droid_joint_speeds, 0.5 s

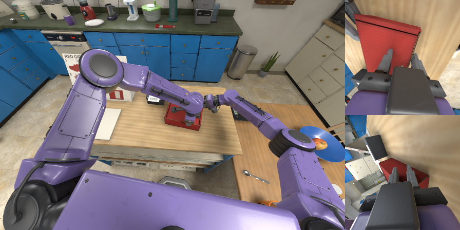R joints 70 28 91 56 -25 -63 21, 625 -59 51, 5 82 -57, -3 -57 -82, 25. L joints 114 3 51 94 -62 -59 5, 490 -23 77, 21 -1 -98, -98 6 -21, 53. Torso joints 831. Base. Head 10 56. Camera 118 12 655, 55 10 -83, 17 -98 0

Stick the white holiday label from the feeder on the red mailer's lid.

[0.21, 0.27, 0.03, 0.16, 0.03, -0.27, 0.23, 0.74, 0.41, 0.13, -0.05, 0.41, -0.22, 0.05, 0.33, 0.31, -0.001, 0.000, 0.000, 0.000, 0.00, 0.00]
